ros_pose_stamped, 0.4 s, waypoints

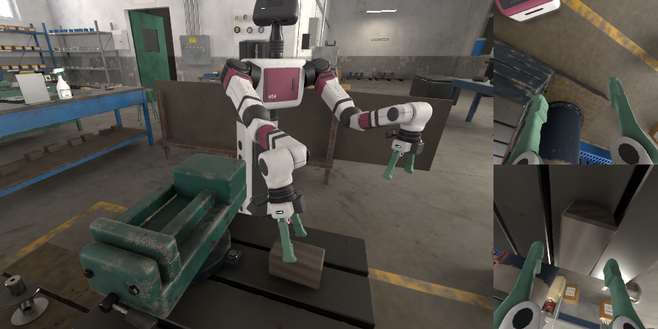R 654 -289 752, 35 13 -93, -63 76 -13, 100. L 563 212 804, 0 0 -100, 0 100 0, 100. Camera 1022 -595 1179, -82 39 -41, 43 90 0
right_pose: {position: {x: 0.6536, y: -0.2888, z: 0.7521}, orientation: {x: -0.343, y: 0.920, z: -0.002, w: 0.187}}
right_gripper: {position: 0.0996}
left_pose: {position: {x: 0.5626, y: 0.2119, z: 0.8040}, orientation: {x: 0.000, y: 1.000, z: 0.000, w: 0.000}}
left_gripper: {position: 0.1000}

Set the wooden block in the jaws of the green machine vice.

right_pose: {position: {x: 0.6531, y: -0.2885, z: 0.7453}, orientation: {x: -0.343, y: 0.920, z: -0.002, w: 0.187}}
left_pose: {position: {x: 0.5620, y: 0.2123, z: 0.7978}, orientation: {x: 0.000, y: 1.000, z: 0.000, w: 0.000}}
